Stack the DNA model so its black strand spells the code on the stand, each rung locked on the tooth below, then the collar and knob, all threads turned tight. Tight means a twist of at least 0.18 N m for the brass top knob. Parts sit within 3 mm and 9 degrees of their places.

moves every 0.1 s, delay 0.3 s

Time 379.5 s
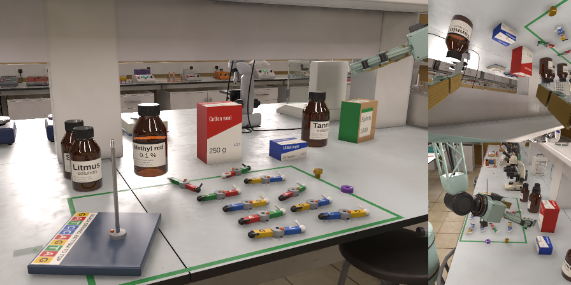C514 R618515563423541550446500416176e679366491

hold
B496500500
B486500500
B471500500
B457500500
B448500500
B442500500
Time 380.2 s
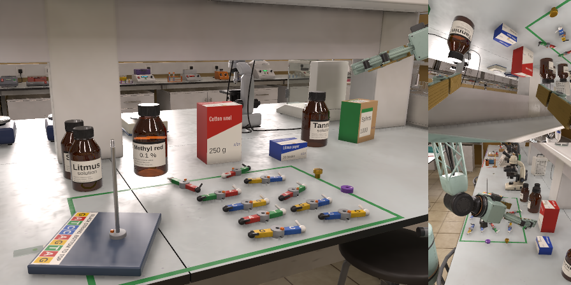C514 R621515564424541550445500416176e680366492

B441500501
B444501501
B452501500
B462500500
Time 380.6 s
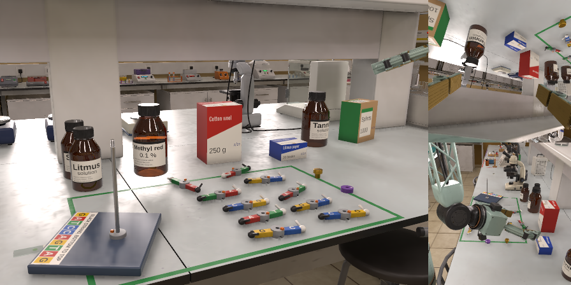C514 R641515573423541550445500416176e699366500

B475500500
B489500500
hold
hold
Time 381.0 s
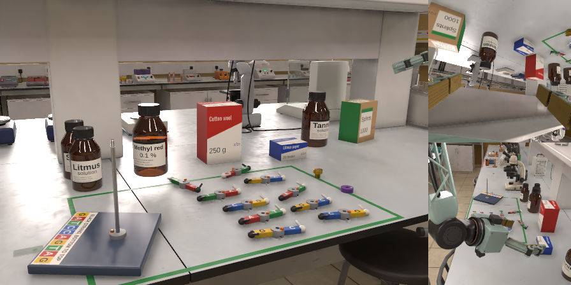C514 R658515581423540549446500416176e718366509

hold
hold
hold
hold
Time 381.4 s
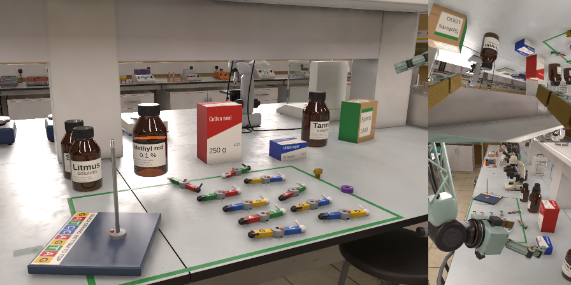C514 R659515581423540549446500416176e720366510

R490505497500496500460
R479510494500490499460
R465515493502480497460
R458517492506471494460
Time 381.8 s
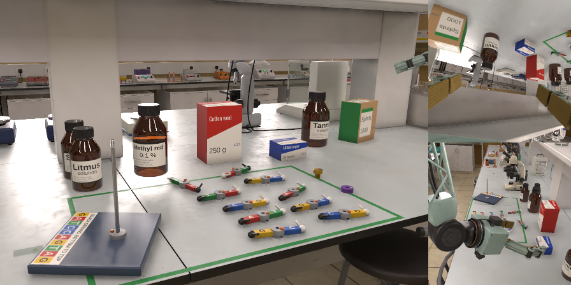C514 R659515581423540549446500416176e720366510

R456519492511466492460
R458519491514464492460
R460518487518465493460
R460519485521466494460
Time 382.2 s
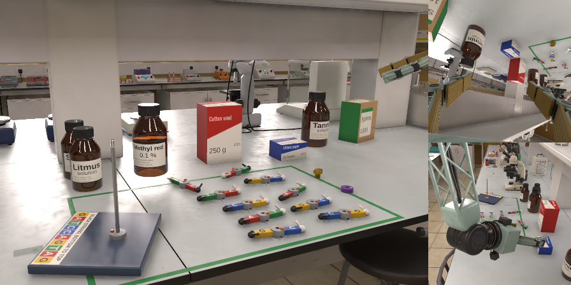C514 R644521579414544526475508404134e716371519

R459518479524468496460
R460518476526470498465
R461517475527472499500
R462517475528473500500
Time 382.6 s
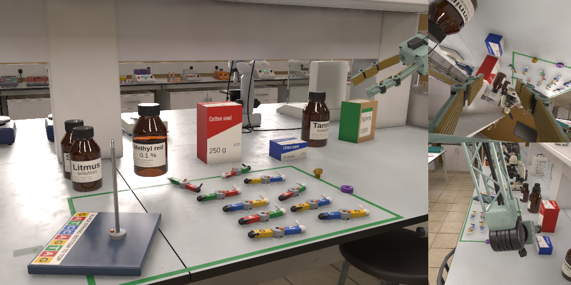C514 R627529573414550494526534410077e705378529

R464516476529473501500
R466515478529473502500
R467514480528473502500
R468514481528473502500
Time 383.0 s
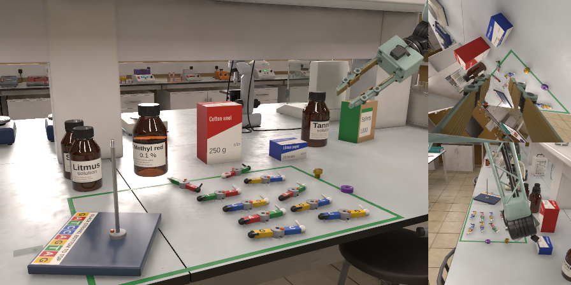C514 R611536562420557480557563447049e690380532

R468514482528472503500
R469514482528472504500
R468514483528473505500
R468514482528473505500
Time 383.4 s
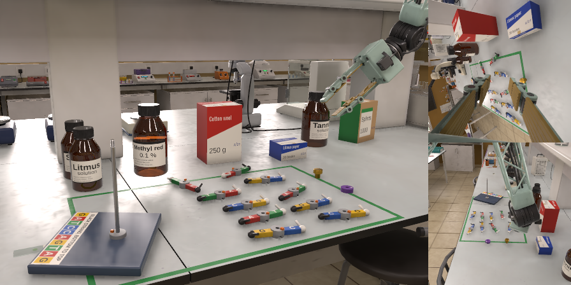C514 R597542554428564474566575502049e677381529

R468515481527472506500
R467515481527472507500
R467516480526471508500
R467516479526471508500
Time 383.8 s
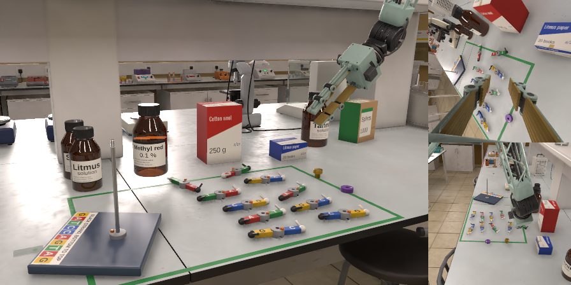C514 R583548547434570473548567556049e664382525

R465518479525471509500
R465519478524471510500
R464522477523470510500
R463524477521470510500
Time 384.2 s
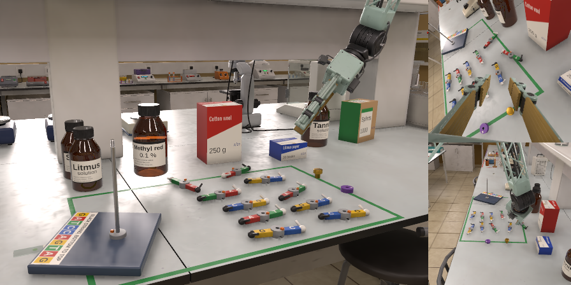C514 R569555539439574472510542590049e651385522

R465527478517474508500
R471528482513479507500
R481524488508487504500
R490518494503495502500
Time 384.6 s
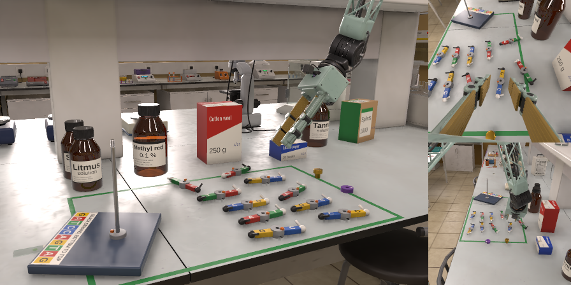C514 R554565529442575469464511593049e636392520

R496509498500499501500
hold
hold
R501500500
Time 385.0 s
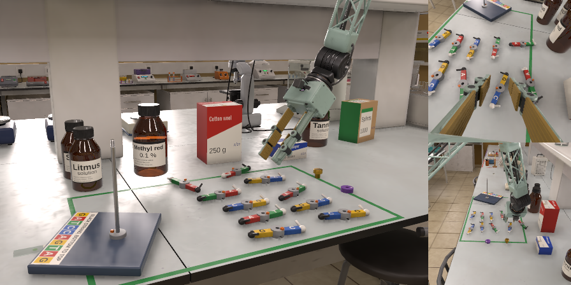C514 R546574524444576467449500586049e625400520

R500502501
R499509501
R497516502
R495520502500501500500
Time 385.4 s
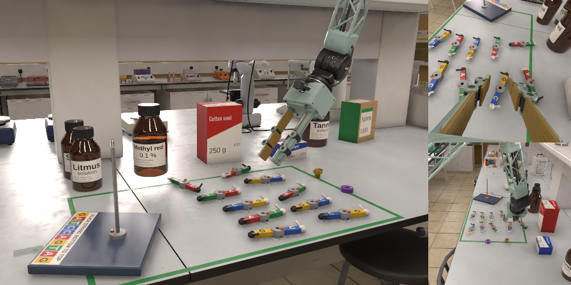C514 R546574524444575466449500586049e625401521

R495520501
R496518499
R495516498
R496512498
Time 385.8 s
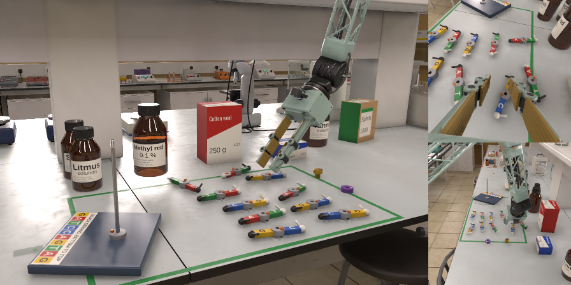C514 R545581525444575466449501586049e622405524

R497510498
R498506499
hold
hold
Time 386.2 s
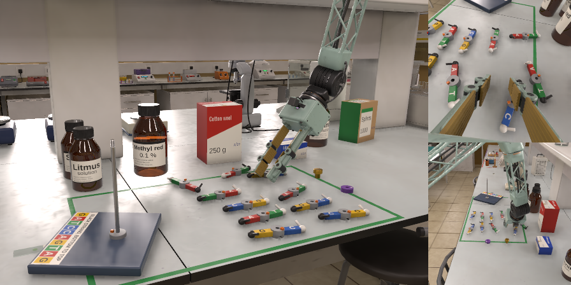C514 R543587524444575467450501586049e618411526

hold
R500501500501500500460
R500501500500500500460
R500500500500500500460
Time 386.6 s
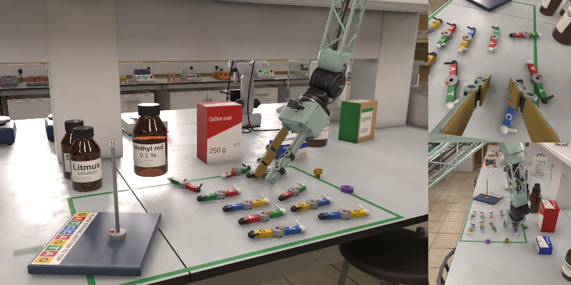C514 R543588524443575467450500586049e617412526

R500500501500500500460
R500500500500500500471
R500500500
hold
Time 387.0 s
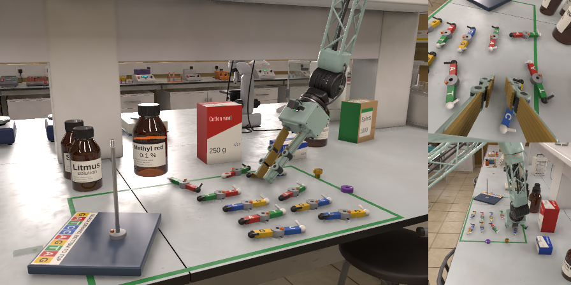C514 R543588524443576467450500586022e617412526

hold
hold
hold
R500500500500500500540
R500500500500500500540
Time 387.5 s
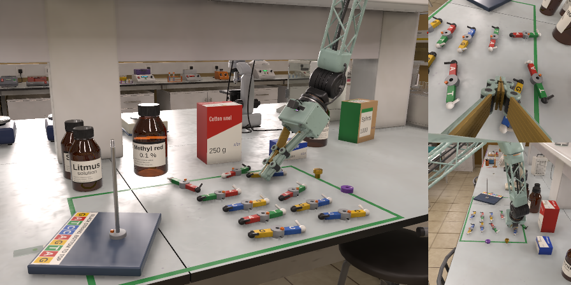C514 R543588524443576467450500586000e617412526

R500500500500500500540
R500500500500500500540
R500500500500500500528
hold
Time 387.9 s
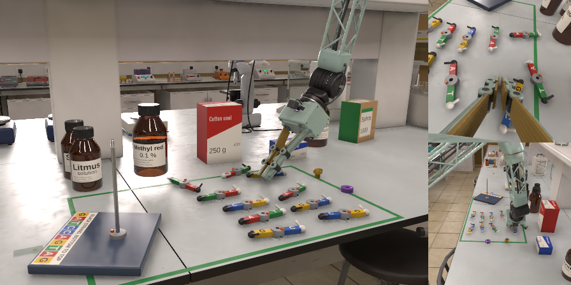C514 R543588524443576467450500586014e617412526

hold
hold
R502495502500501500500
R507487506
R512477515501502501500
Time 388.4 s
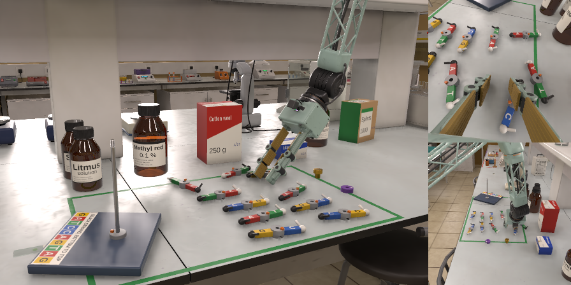C514 R543588524443576467450500586049e617412526

R514471525501503500500
R513474529500503500500
R509483528
R504496520
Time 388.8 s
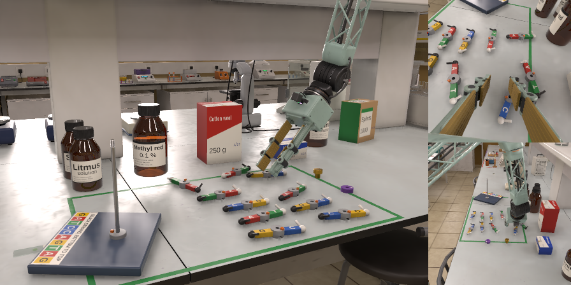C514 R546582528442575469452499588049e621408526

R498507510499500499500
R497512502
hold
R500501500
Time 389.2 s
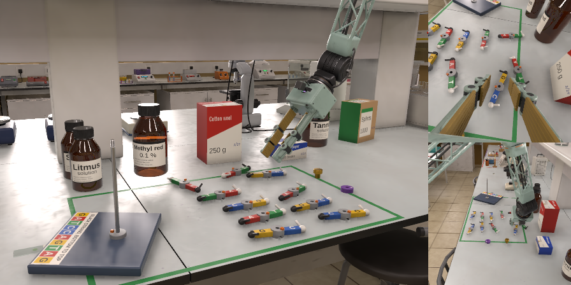C514 R549576538442575470453499588049e629403528

hold
hold
hold
R497507499
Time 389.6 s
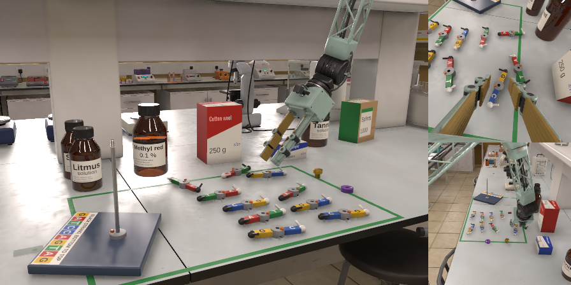C514 R549579538442576470454500589049e627406530

R495514497
R494518497
R495516497
R496514498
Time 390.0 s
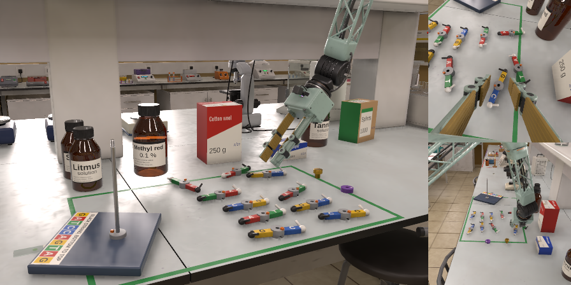C514 R548581538442576470454500589049e627406530

R497511498
R499506498
R499503499
hold
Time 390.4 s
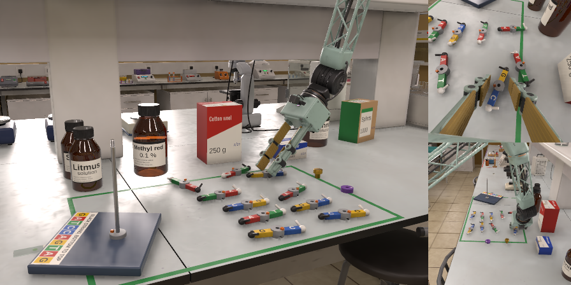C514 R546587537442576469454500589049e623412532

hold
R500500500500500500460
R500500500500500500460
R500500500500500500460
R500500500500500500460
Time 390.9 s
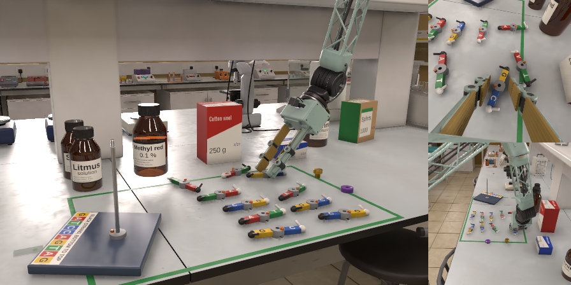C514 R546588536442576470454500589049e621413532

R500500500500500500464
hold
hold
hold
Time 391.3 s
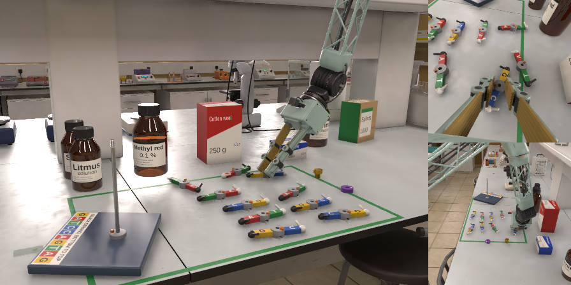C514 R546588536442576470454500589028e621413532

R498490499501501500500
R494478496501502500500
R485465487499504498500
R473459479498506495500
R464459472497508493500
R460460469496510492500
